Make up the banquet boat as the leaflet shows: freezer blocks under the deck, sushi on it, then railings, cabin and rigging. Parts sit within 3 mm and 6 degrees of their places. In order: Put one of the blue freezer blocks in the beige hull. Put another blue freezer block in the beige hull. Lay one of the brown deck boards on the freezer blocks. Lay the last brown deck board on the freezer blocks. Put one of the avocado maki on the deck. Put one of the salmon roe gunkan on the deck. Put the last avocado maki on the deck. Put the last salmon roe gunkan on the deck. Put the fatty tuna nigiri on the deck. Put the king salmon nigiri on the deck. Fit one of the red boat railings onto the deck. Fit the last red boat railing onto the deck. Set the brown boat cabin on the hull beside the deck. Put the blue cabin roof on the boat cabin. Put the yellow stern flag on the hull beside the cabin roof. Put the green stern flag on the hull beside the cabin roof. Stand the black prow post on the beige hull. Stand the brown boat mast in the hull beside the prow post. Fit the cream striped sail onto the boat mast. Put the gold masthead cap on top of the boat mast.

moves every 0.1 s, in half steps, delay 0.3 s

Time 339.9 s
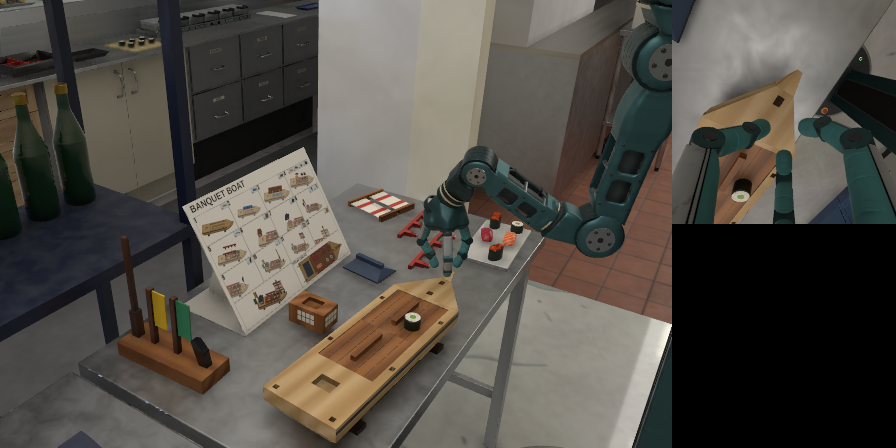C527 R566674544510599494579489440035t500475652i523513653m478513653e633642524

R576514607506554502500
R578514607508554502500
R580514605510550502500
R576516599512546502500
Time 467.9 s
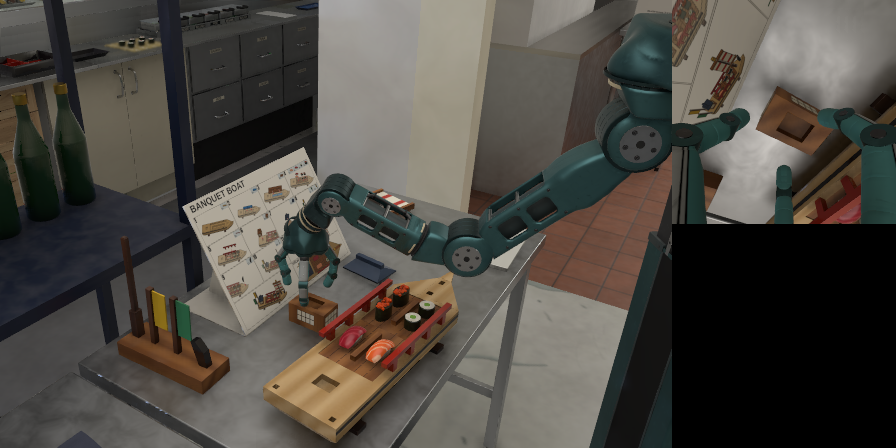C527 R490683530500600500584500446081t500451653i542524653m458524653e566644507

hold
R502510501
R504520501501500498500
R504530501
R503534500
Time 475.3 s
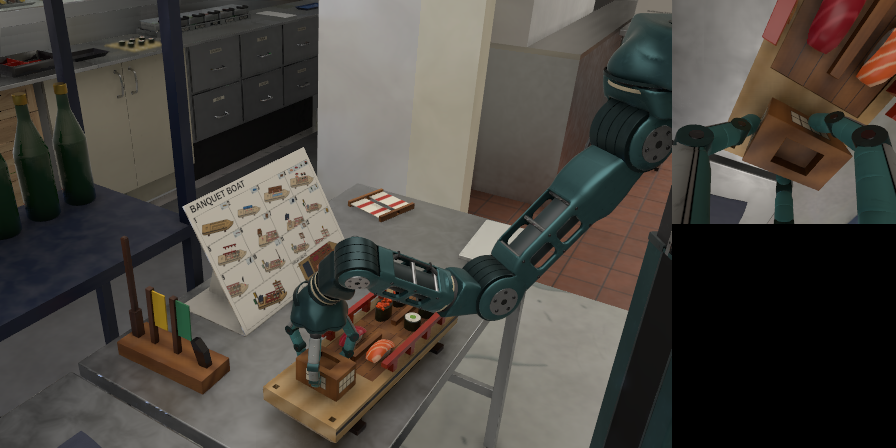C527 R498681466501600500579500439059t500464652i533519653m466520652e570646476

Ri482495495m517495495
Rt500505498i488497497m512497497
Rt500501500i497499500m503499500
Rt500499500i501500500m499500500
Rt500498500i501501500m499501500
Rt500498500i501501500m499501500
R502500501t500497500i502501500m498501500
Rt500493500i506503500m494503500
Rt500493500
Rm496502500
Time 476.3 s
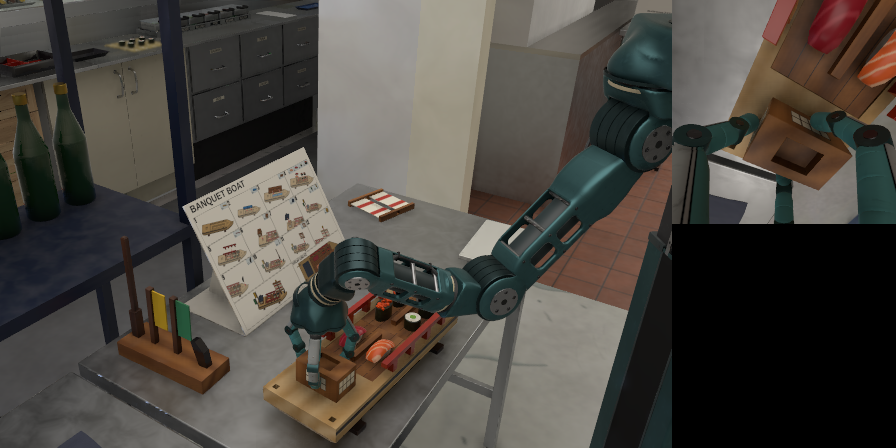C527 R498681466501600500579500439064t500461652i535520653m464521652e570646476

Rm499500500
Rm501499500
hold
hold
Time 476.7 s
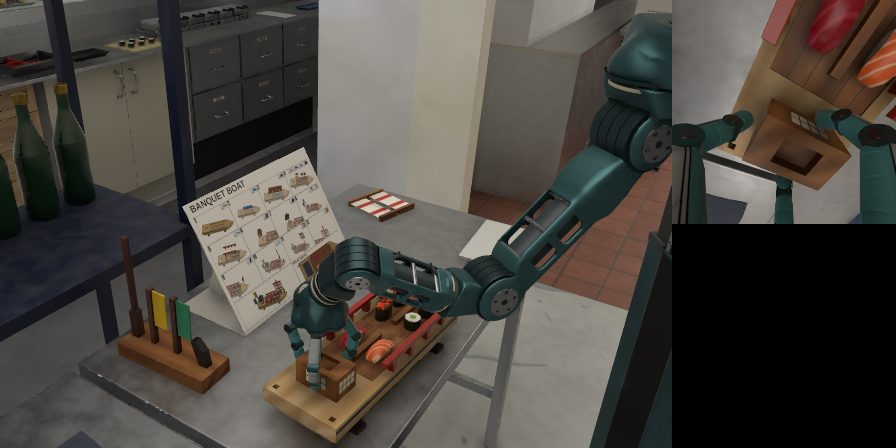C527 R498681466501600500579500439077t500454652i540523653m459524652e570646476

R500490500
R500478500
R497462500500502500500
R495450504496508502500
R487454515488524506500
R480466525480542511500
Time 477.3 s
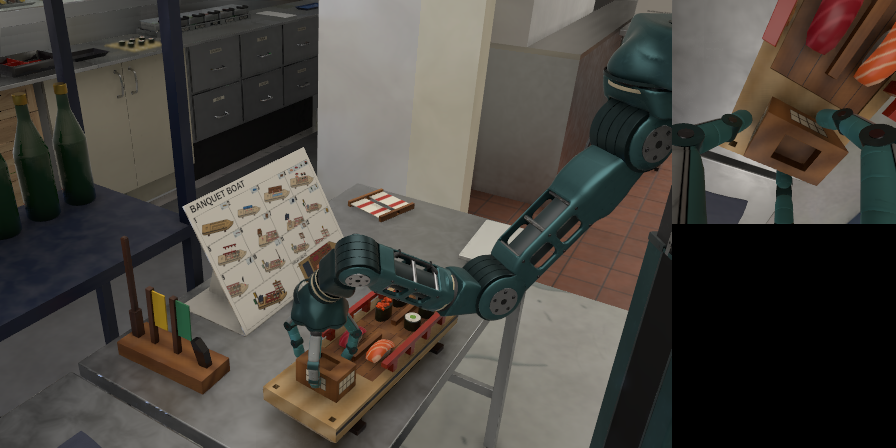C527 R498679466501600500579500439076t500454652i540523653m459523653e570646476

R475478532475554512500
R476488534475554512500
R484494523485534507500
hold
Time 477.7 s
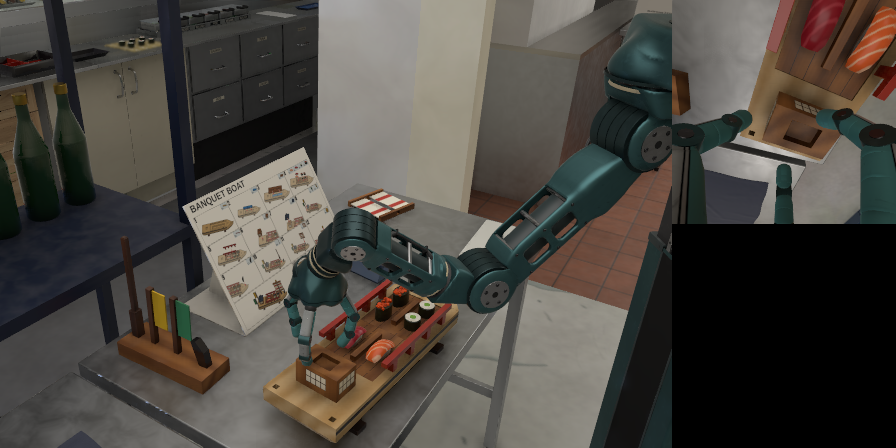C527 R495669469495600492567497426076t500454652i540523653m459523653e566643477

hold
R501500498500500500500
R500500500
R499500502t500503500i497498500m502499500
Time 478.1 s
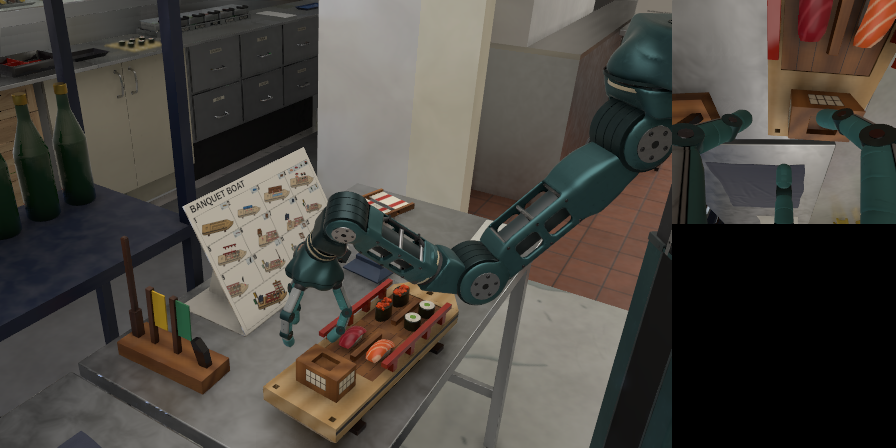C527 R492668473486598483546491412076t500454652i540523653m460523653e564642481

R497500508497506500500t500508500i492496500m507496500
R492502514492514501500t500512500i489494500m510494500
R486504530484528501500t500512500i489494500m510494500
R480504545478540504500t500512500i489493499m511494500
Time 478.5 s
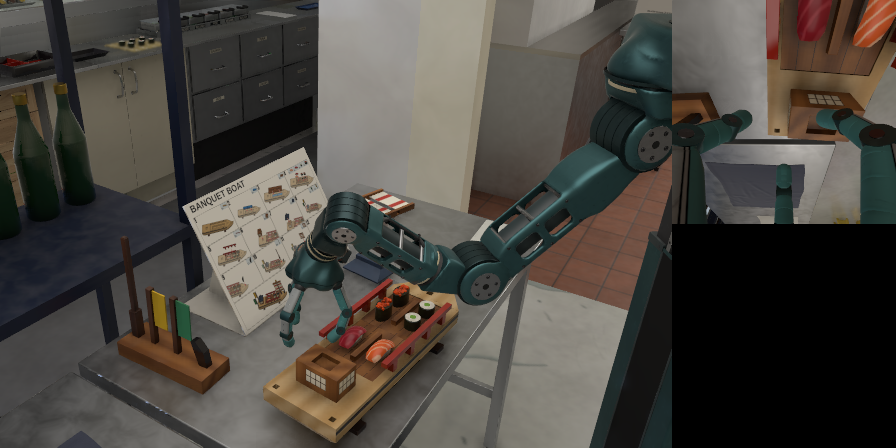C527 R492668473486598483546491412076t500454652i540523653m460523653e564642481

R476506559474552506500t500501500i498499499m502499499
R474510565471560506500t500507498i490494497m509495497
R474514568471564506500t500502500i498499500m502499500
R478518570472564505500t500504501i497498501m503498501
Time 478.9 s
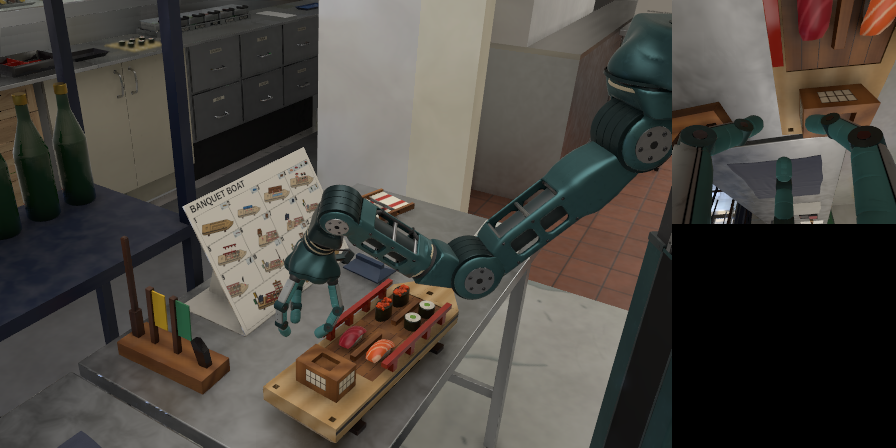C527 R489668479480595475528481406049t500468652i528516653m470517653e562641486

R481524572472566505500t500501501m501499501
R484526574472568505500t500506498i491495497m508495497
R490528576473568503500t500501500i499500500m502499500
R493526579474570502500
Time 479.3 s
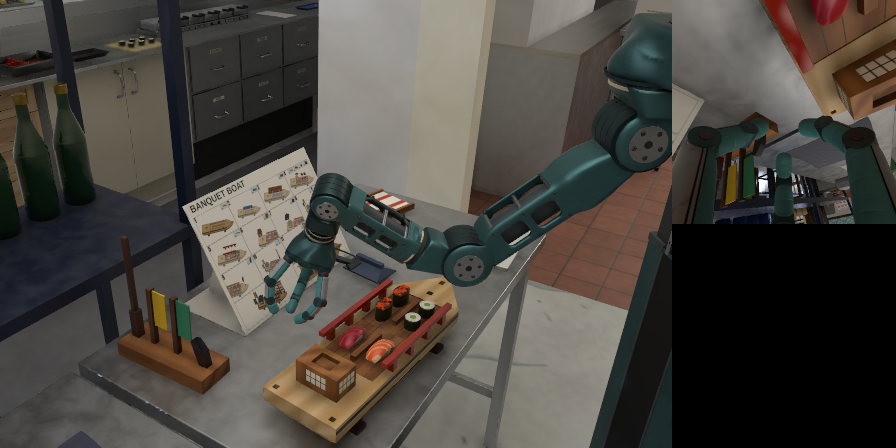C527 R483671493463587469484461409039t500473652i523513652m475514652e562641495

R498526579474572502500
R502524577474570502500
R508522579476570500500
R511522581477572498500
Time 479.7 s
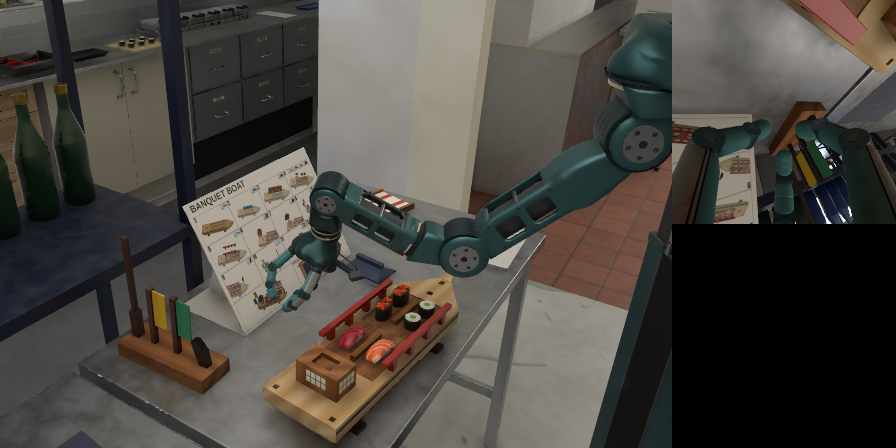C527 R480677510445580476445444438033t500475652i521512652m479512652e563642504

R514520581477574498500
R517516580477572498500
R524514581476572495500
R528512578477572494500
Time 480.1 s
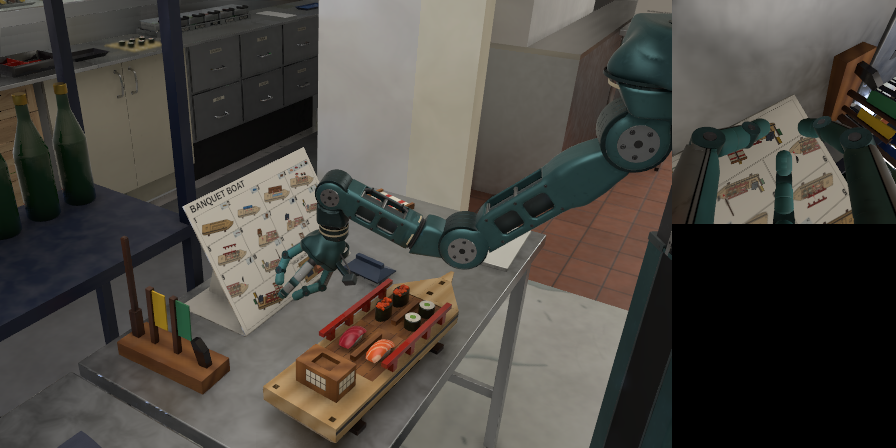C527 R481682528437577493424436486035t500474653i522513653m478513652e565642512

R531510578477572494500
R535508576478572497500
R539504574478572497500
R541502570477572494500
